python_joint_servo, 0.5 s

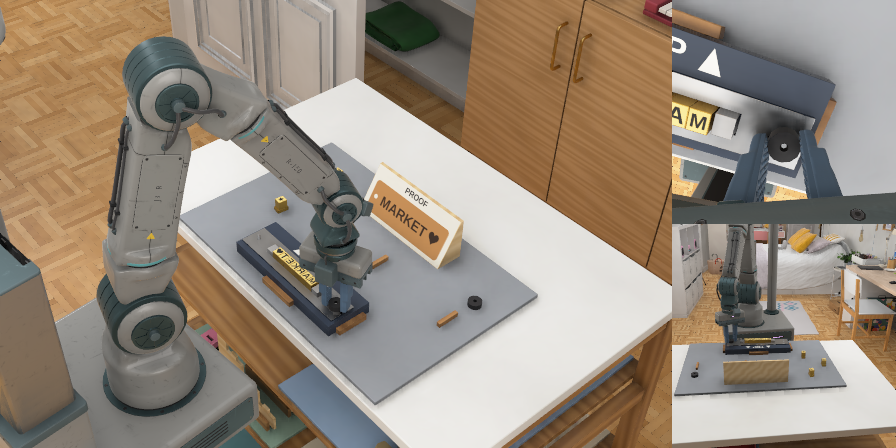R joints 19 7 -3 138 1 35 139, 356 -116 55, 1 0 -100, 32 -95 0, 24. Torso joints 440. Camera -438 -921 1218, 53 54 -66, 71 -70 0
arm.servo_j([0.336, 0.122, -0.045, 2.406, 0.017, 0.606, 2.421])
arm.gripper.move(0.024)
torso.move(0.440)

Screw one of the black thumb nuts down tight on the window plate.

arm.servo_j([0.363, 0.123, -0.021, 2.407, 0.019, 0.600, 2.887])
arm.gripper.move(0.000)
